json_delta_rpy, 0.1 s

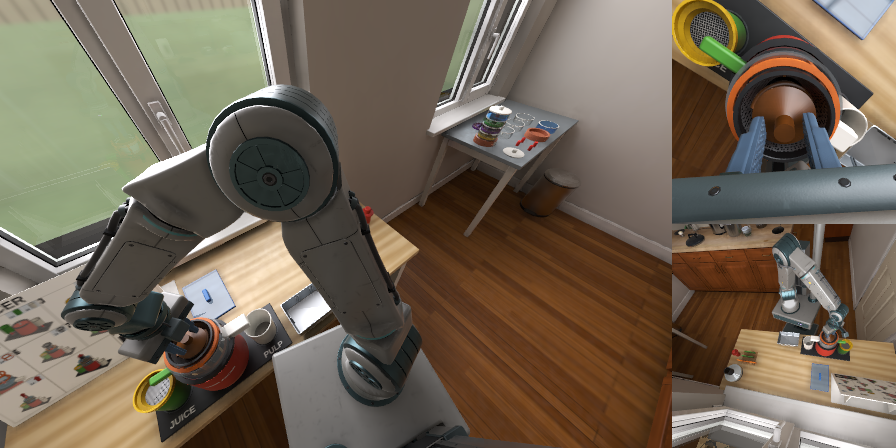R 247 372 238, 0 0 -100, 82 -57 0, 34. Base. Camera -4 120 775, 61 -26 -75, -39 -92 0

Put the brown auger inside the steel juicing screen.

{"arm": {"position": {"x": -0.1, "y": -0.1, "z": 0.4}, "rotation": {"roll": 0.2, "pitch": -0.1, "yaw": 0.0}}}
